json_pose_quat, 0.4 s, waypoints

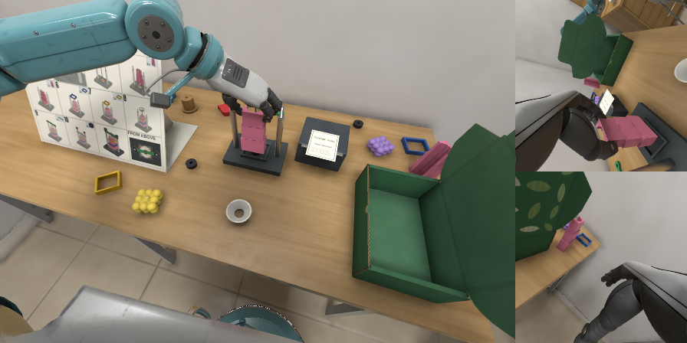R 429 -488 90, 0 0 -100, 100 0 0, 96, tips 15 -12 123, 21 106 124, 4 106 125. L 522 102 171, 46 -3 -89, 6 100 0, 40, tips 15 -18 124, 21 -73 125, 4 -73 125. Base. Head 12 54. Camera 172 16 455, 58 13 -81, 22 -98 0
{"right": {"position": [0.429, -0.488, 0.090], "rotation": [0.000, 0.707, 0.707, 0.000], "gripper": 0.096, "thumb": [0.015, -0.012, 0.123], "index": [0.021, 0.106, 0.124], "middle": [0.004, 0.106, 0.125]}, "left": {"position": [0.522, 0.102, 0.171], "rotation": [0.238, 0.031, 0.971, -0.009], "gripper": 0.040, "thumb": [0.015, -0.018, 0.124], "index": [0.021, -0.073, 0.125], "middle": [0.004, -0.073, 0.125]}, "base": [0.000, 0.000, 0.000], "head": [0.217, 0.939]}

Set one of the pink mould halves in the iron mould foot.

{"right": {"position": [0.429, -0.489, 0.089]}, "left": {"position": [0.528, 0.104, 0.151], "rotation": [0.241, 0.030, 0.970, -0.008], "gripper": 0.026, "thumb": [0.017, -0.040, 0.119], "index": [0.020, -0.059, 0.122], "middle": [0.004, -0.065, 0.123]}}
